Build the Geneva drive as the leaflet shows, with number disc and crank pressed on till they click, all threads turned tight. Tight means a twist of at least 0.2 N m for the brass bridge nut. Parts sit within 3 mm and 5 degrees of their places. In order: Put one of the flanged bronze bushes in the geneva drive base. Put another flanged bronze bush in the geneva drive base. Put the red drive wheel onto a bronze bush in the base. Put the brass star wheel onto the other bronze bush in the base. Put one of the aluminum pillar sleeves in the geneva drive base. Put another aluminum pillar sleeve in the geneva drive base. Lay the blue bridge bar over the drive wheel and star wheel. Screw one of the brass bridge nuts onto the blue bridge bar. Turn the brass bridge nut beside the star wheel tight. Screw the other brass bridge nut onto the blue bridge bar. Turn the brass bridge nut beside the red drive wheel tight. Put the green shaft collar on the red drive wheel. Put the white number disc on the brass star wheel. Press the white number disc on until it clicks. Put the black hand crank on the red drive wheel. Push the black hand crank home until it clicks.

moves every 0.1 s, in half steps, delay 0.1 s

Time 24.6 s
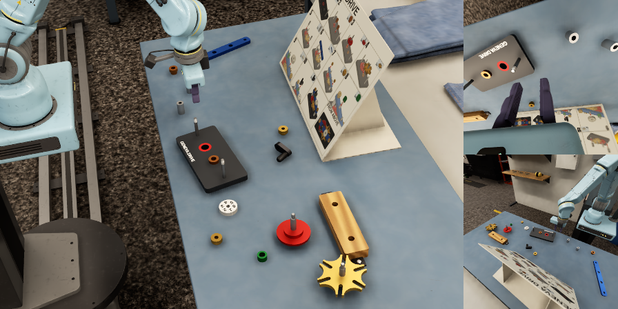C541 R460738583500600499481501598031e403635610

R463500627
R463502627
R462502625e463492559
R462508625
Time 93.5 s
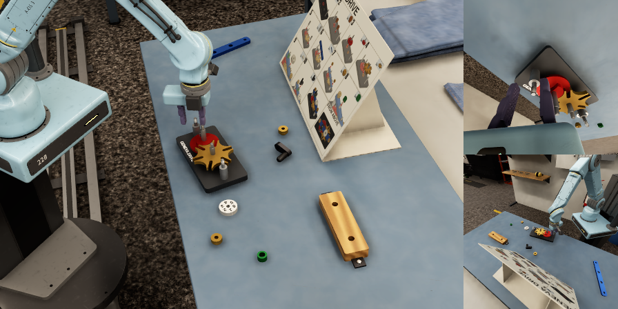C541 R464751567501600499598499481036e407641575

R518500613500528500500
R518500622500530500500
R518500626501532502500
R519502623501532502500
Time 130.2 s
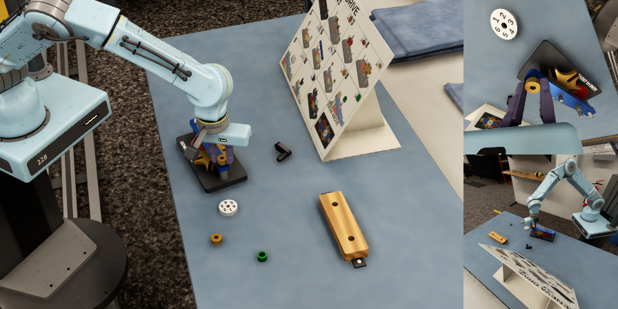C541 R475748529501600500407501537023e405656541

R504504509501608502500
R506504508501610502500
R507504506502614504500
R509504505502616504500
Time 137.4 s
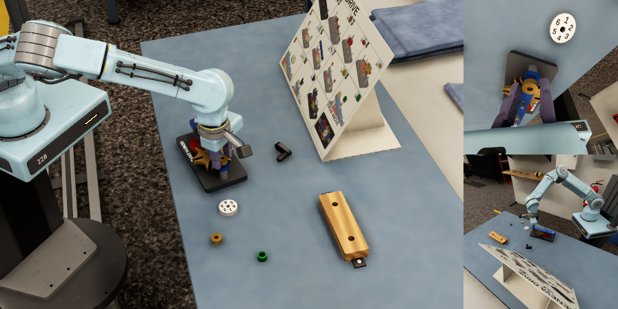C541 R475749524500600500443499418032e399668525

R503500507
hold
R499500503500508500500
R496500506500548500500e508470532
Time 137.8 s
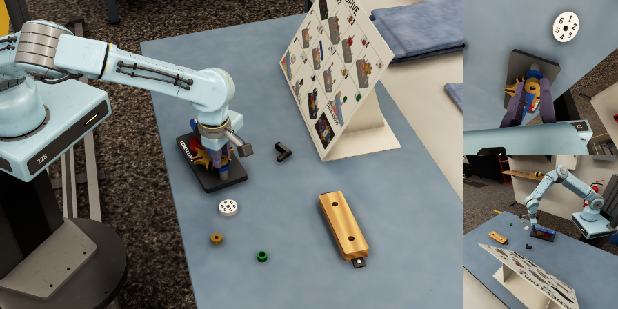C541 R475749525500600500442500419023e399668525

R493502510501588502500e520446563
R492502510501604502500e527442580
R494502511501604502500e525456570
R495500513499608503500
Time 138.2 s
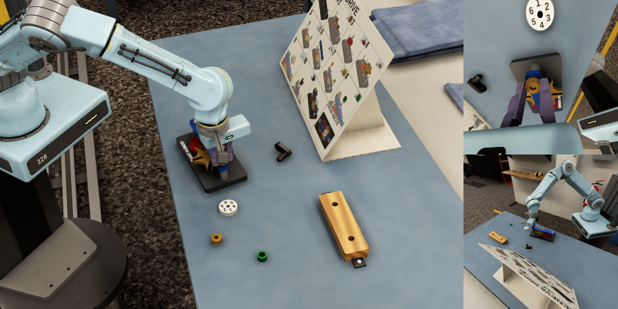C541 R474749527501600501405501469022e403659535

R497500512499606503500
R499502513501606502500
R501502513501608502500
R501502513501610502500
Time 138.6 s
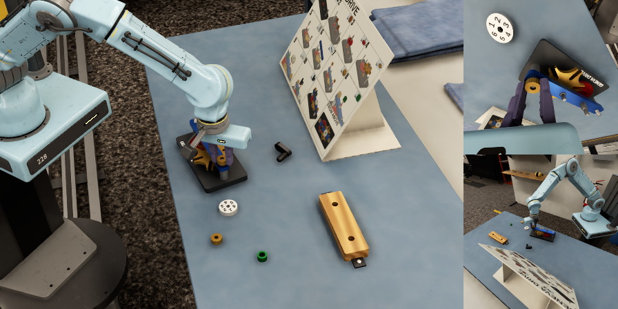C541 R475749529501600500411501546022e407655545

R503502512502612504500
R505502511502614504500
R506502508502612504500
R507502506502612504500
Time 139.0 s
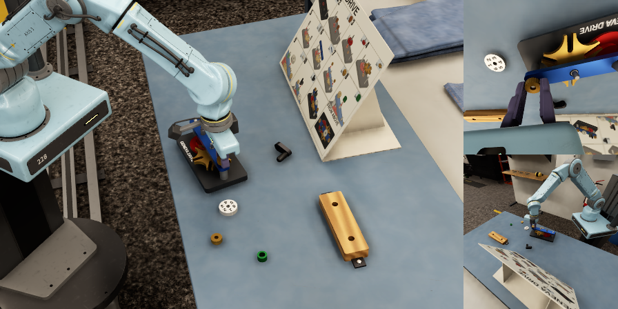C541 R477749530501600500476501597022e411653553

R506502504502610504500
R507502501503612501500
R506502499503612501500
R505502498503612503500
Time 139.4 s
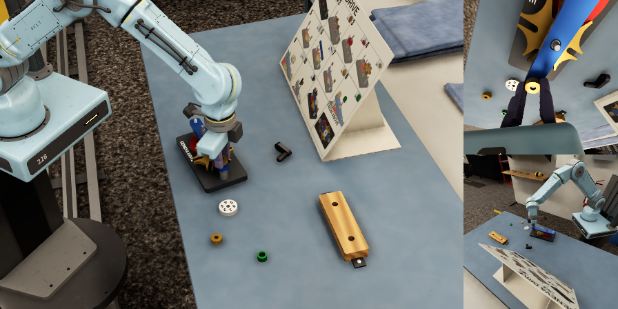C541 R479749530501600499555500584022e416654560

R505504496503614503500
R503504497501610502500
R502504495501612502500
R499504494501612502500
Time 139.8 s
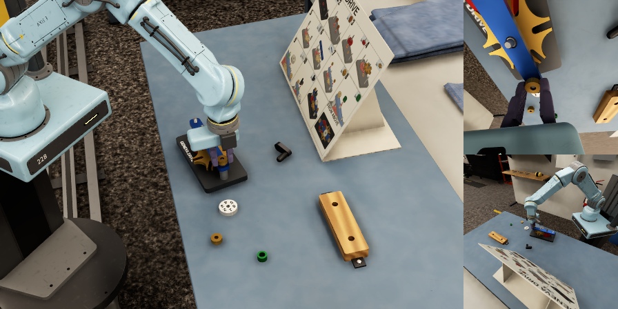C541 R480749528501600500599499516022e420657566

R497504493501614502500
R495504494503612501500
R493504494503612501500
R491504495501612502500
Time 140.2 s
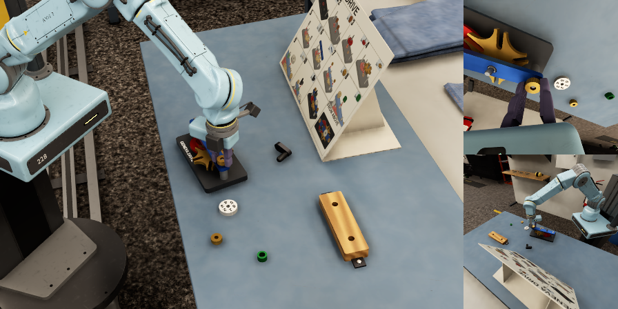C541 R479749526501600500578499437022e424659572

R490504498501610502500
R490504498501596502500e512512521
R491504500501580502500e509510516
R492504501501572502500
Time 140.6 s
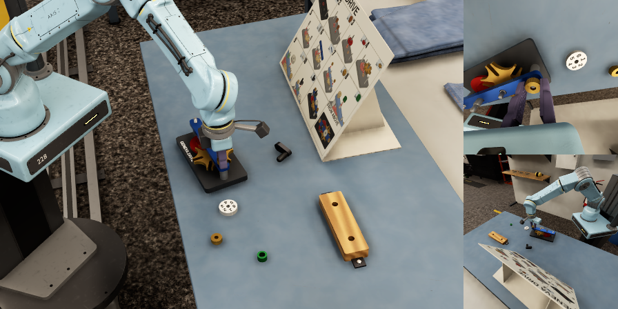C541 R477749525501600500513500401022e427662578

R492504501501570502500
R494504501500550500500
R498504501500522500500
hold
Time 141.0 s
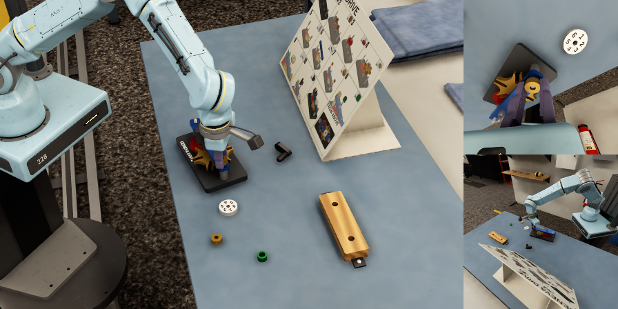C541 R476749525501600500474500403022e429663582

hold
R500500500500500500500
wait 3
R500500500500500500510
hold
hold
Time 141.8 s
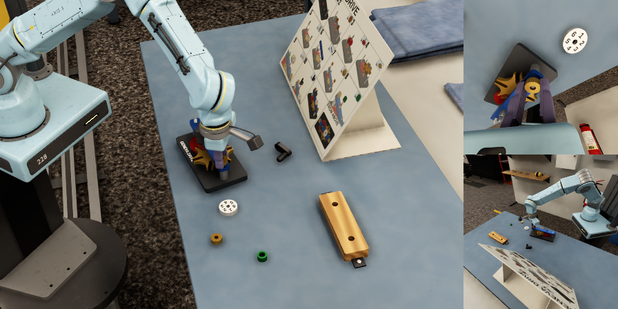C541 R476749525501600500473500404023e429663582

hold
hold
R499498498500502500500
R498490496500500500500
R500472489500484500500
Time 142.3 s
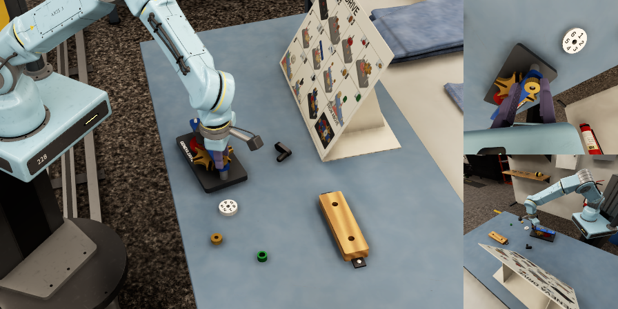C541 R476749525500600500473500404033e429663582

R500462480500464500500
R499474470500442500500
R500492461500424500500
R500502456502414499500
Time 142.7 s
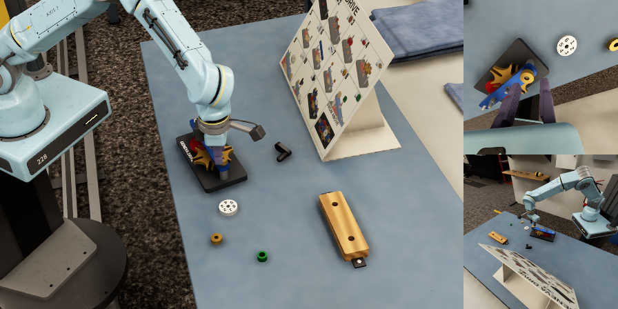C541 R476743521500600500498500400033e426660577

R500504456502412499500
R498504457499414498500
R498504457499414498500
R501504458500414500500
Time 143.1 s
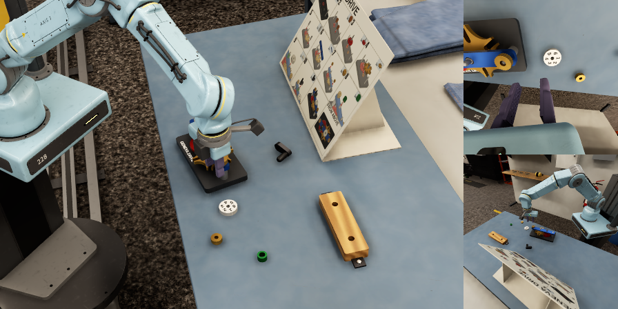C541 R476743511501600500560500420033e423661565

R501504458500414500500
R500504456499414498500
R498502457499414498500
R500504456500412500500
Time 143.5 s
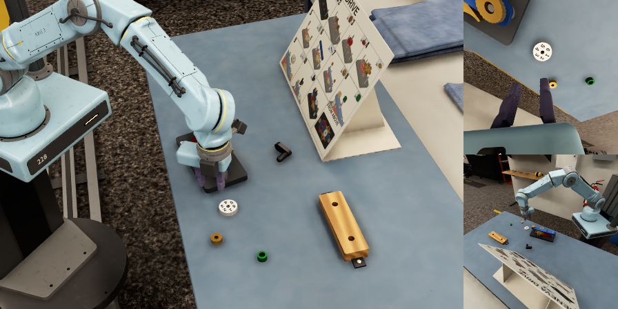C541 R476744502500600500596500473033e420663553

R501506458500412500500
R499508459499414498500
R499514459499418498500
R500534465500430500500
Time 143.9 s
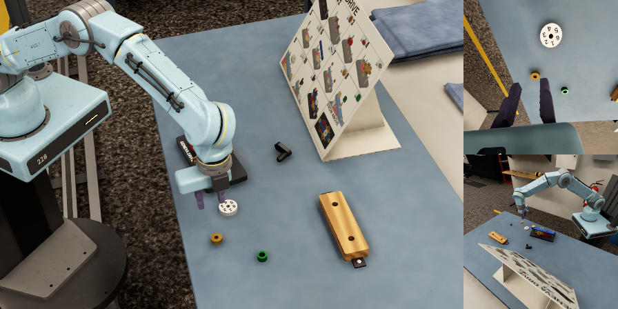C541 R475745492500600500592500538033e417668543

R500548476500448500500
R501542488499472498500
R500530496
R500514500
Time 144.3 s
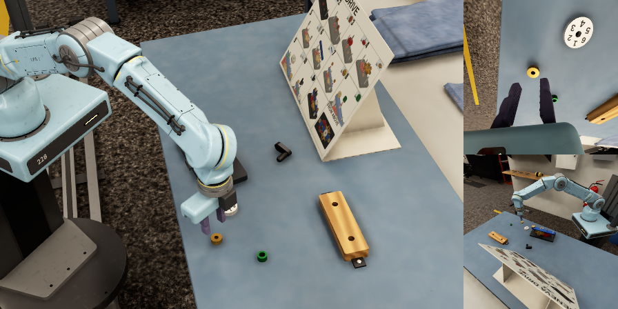C541 R475754487500600500570500571033e416676536

hold
hold
hold
hold
R501520497
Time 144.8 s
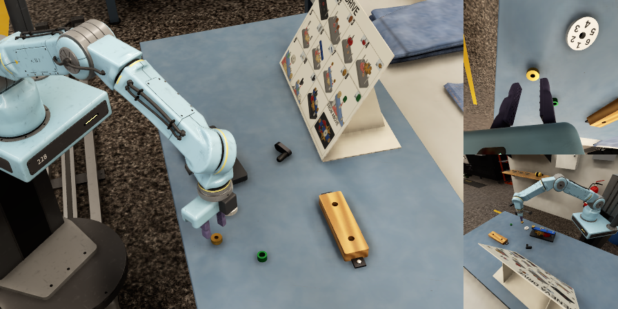C541 R475755487501600500570500572033e417676536

R500540496
R500540496501498502500
R498526496
R497514499
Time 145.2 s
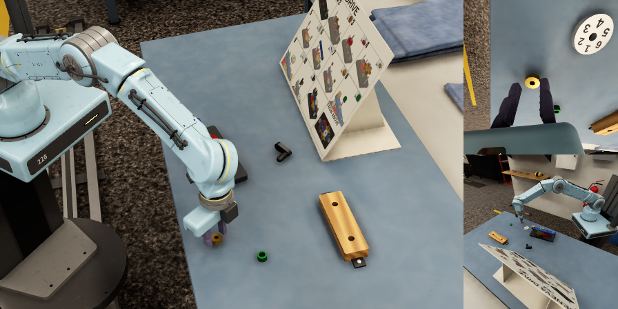C541 R475762486500600500569500572033e418680535

hold
hold
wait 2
R500500500500500500468
hold
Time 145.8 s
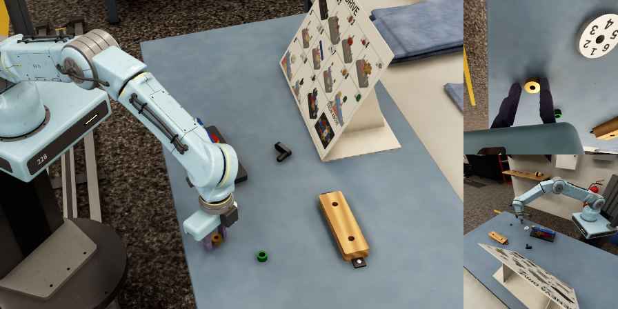C541 R475764486500600500569500572033e418681535

hold
hold
hold
hold
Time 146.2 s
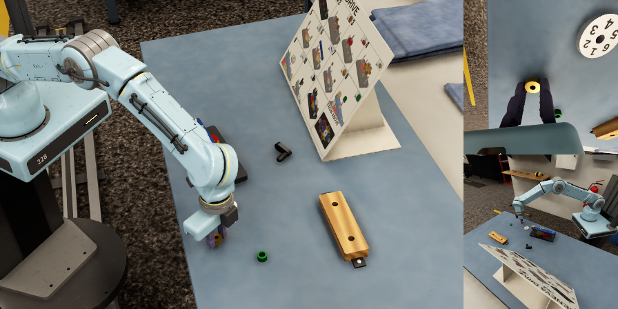C541 R475764486500600500569500572023e418681534

R500492500
R501476502
R499452512500486500500
R495426528500464500500
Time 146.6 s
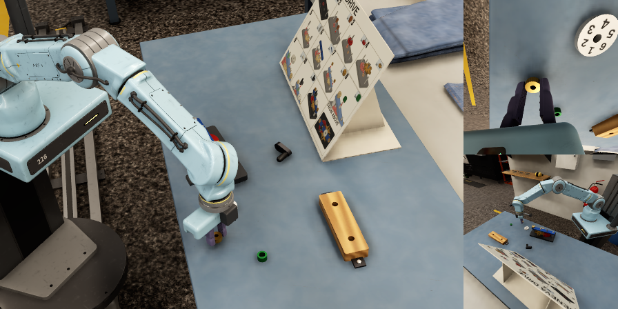C541 R475761486500600500569500572023e418680535

R490420546500442500500
R487430559500424500500
R488454565500416500500
R487476568500414500500
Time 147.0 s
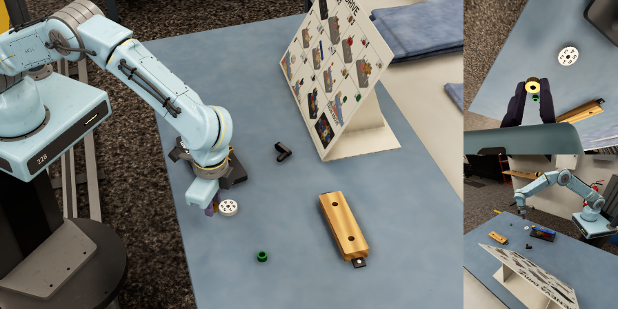C541 R473746495500600500534500594023e412665540

R487490568500414500500
R487494568502414499500
R486494566502416499500
R488494565500416500500
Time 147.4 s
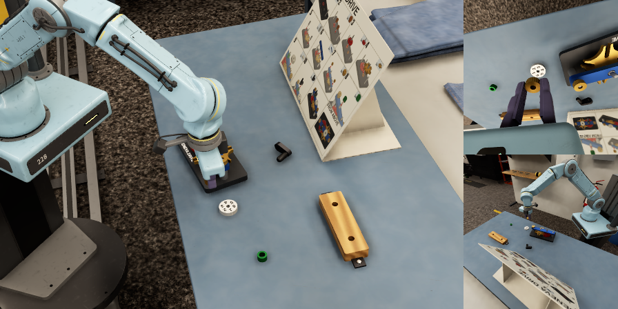C541 R470742510500600500468500595023e406654544

R489494567500414500500
R487494568500414500500
R486494566500412500500
R485494568500412500500
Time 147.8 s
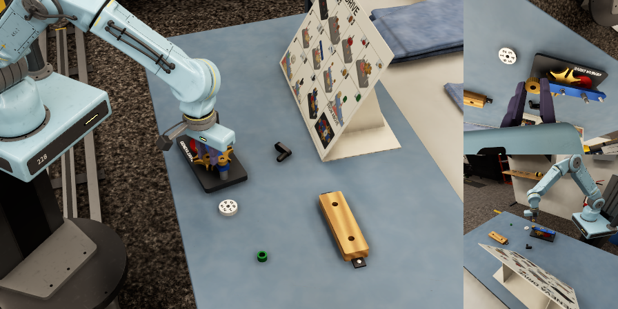C541 R467741525500600499417500556023e401648547

R487494568500416500500
R487494568500414500500
R488494565503414501500
R486494566503414501500
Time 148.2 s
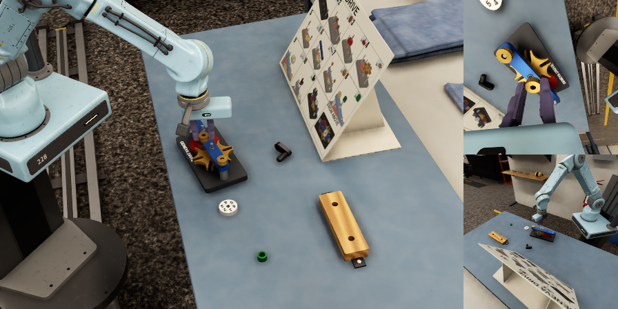C541 R464740540500600499400500492023e397643549

R487494568500414500500
R487494568500414500500
R488502560500420500500
R488510556500428500500
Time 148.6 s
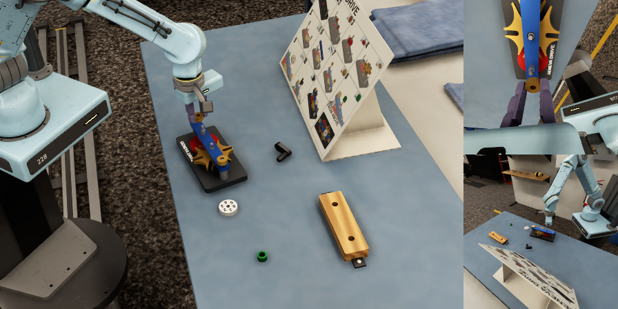C541 R462738555500600499426499433023e395641551

R493520543500446500500
R497528523502472499500
R498524505503492501500
R498510501500498500500
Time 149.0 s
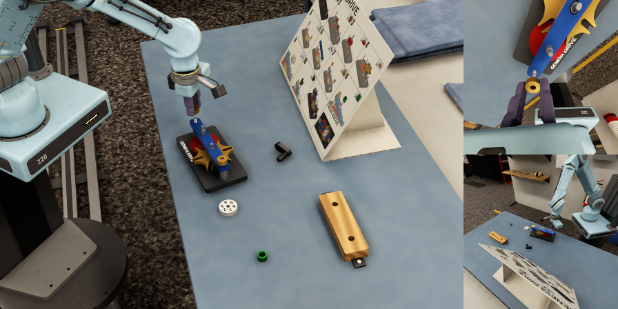C541 R460743564501600499458499409023e396642551

R500502500
hold
hold
hold
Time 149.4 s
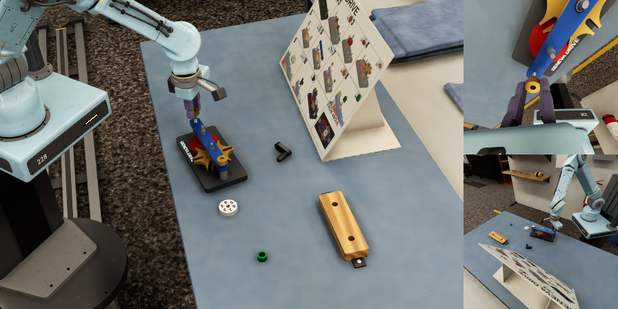C541 R460744564501600499460499409023e397643551

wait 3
R500502500
R500506500
R500508500
R500508500
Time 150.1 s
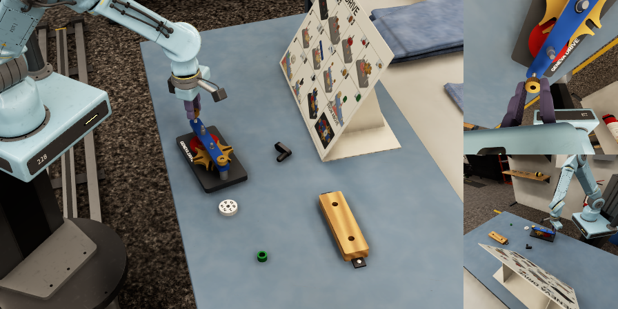C541 R460745564501600499459499409023e397643550

R500510500
R500510500
R500508500
R500508500
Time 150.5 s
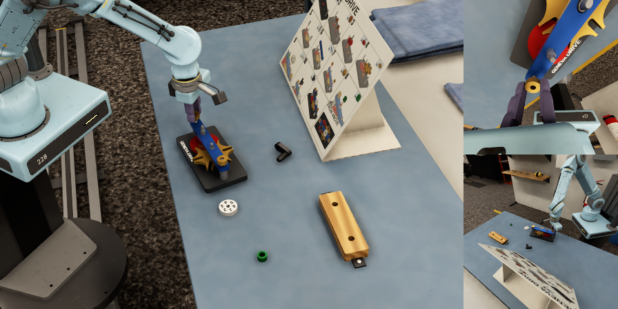C541 R460747564501600499459499409023e398644550

hold
R500502500
hold
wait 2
R496502502500546500500
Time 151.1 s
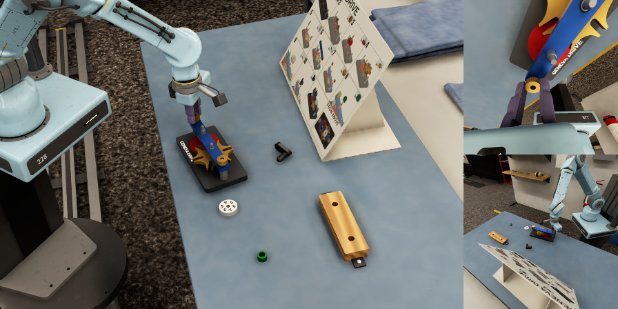C541 R460748564501600499459499409023e399644550

R492502506502592499500
R493502508502608499500
R493502510500608500500
R494504511500608500500
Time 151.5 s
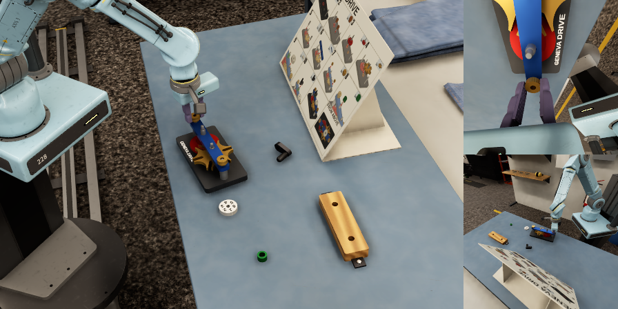C541 R459748565501600499412500452023e399642555

R497504512500610500500
R499504512500612500500
R501504513502612499500
R503504512500612500500
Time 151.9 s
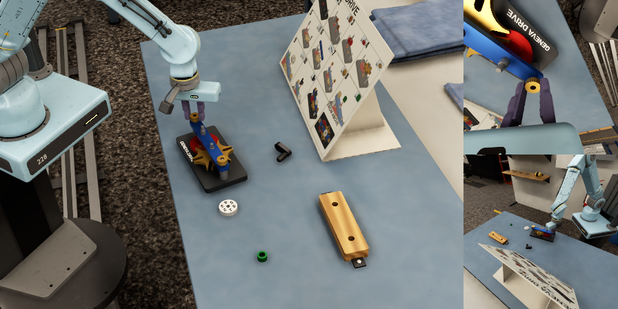C541 R458748567501600499406501533023e400639564

R505504511500614500500
R507504510500614500500
R508504507500614500500
R510504507502614499500
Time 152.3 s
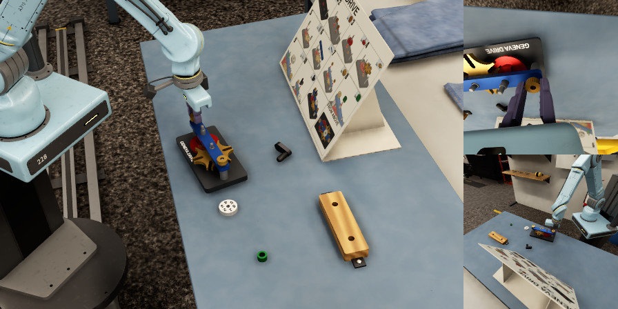C541 R460748569501600499464501593023e403638573

R511504504502614499500
R510504502503616501500
R511504500503616501500
R509504496502614499500
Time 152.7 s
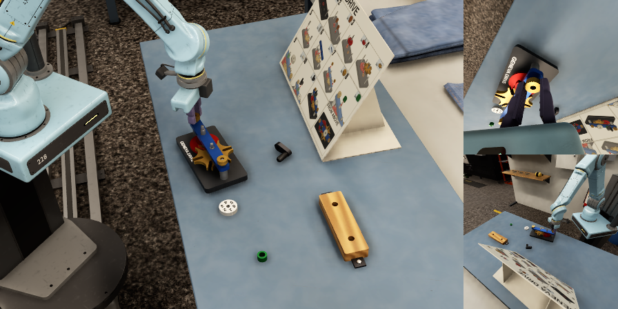C541 R463748569501600499549501587023e406638581

R506504495502614499500
R506504493502616499500
R503504492502616499500
R500504491502616499500
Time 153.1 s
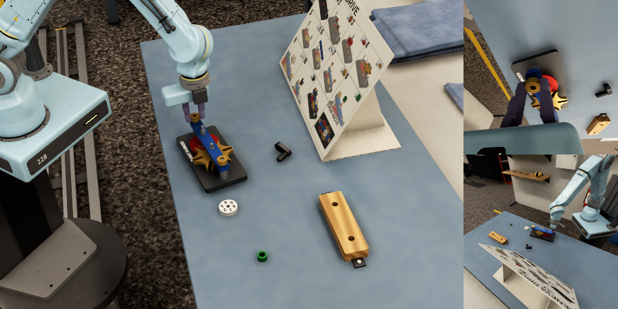C541 R464748567500600499598500520022e409640589

R499504492502616499500
R496504491501616497500
R494506492501614497500
R493506494500612500500
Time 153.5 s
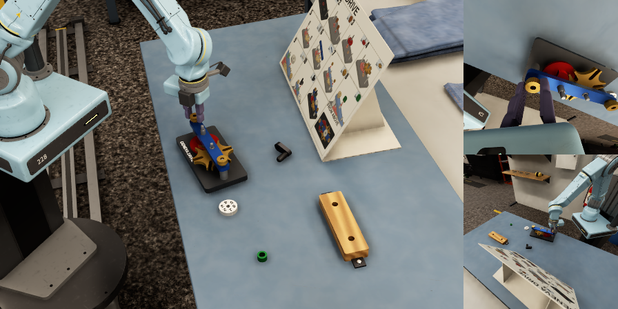C541 R463748564501600499578499437022e412642597

R491506495500614500500
R489506496500616500500
R488506499500616500500
R489506500500614500500
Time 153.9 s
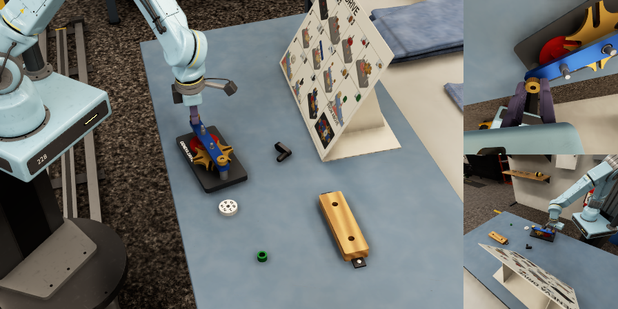C541 R461748564500600500502500400022e414646607

R488506503500612500500
R493506503500578500500
R496506502500534500500
hold
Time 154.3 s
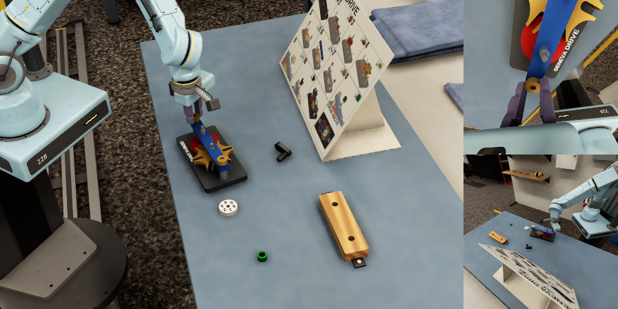C541 R459748564501600500439500421022e416651617

hold
R500500500500500500500
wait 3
R500500500500500500510
R500500500500500500509
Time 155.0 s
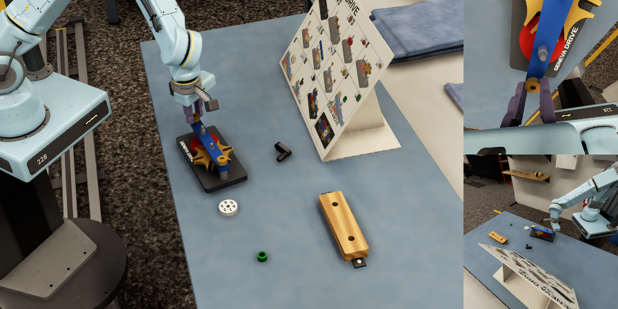C541 R459748564501600500438500422022e416651617

hold
hold
R502500499500490500500
R504504494500450500500
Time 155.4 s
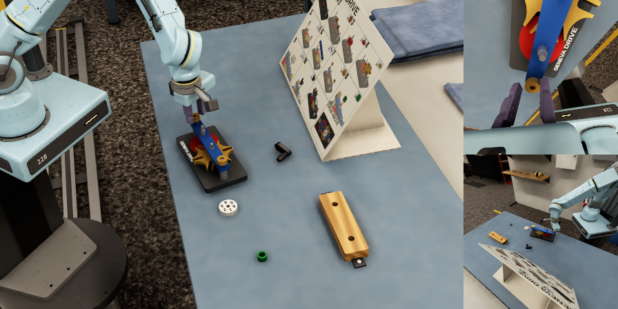C541 R459748564501600500438500422032e416651617

R508506490500408500500
R511502491500390500500
R514500498500384500500
R515498504500388500500
